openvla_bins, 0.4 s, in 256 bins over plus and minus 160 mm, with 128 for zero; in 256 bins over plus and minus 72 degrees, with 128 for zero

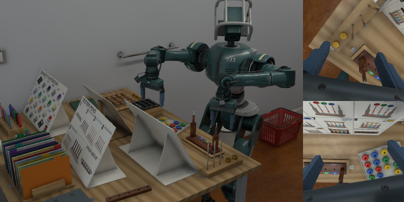R 4 1 1896, 1 92 39, -75 -25 61, 110. L 319 107 1729, 1 93 35, -89 -15 43, 77. Base. Camera 994, -1 -92 -38

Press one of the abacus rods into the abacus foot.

128 128 128 128 128 128 255 128 141 133 128 128 128 59 128 128 128
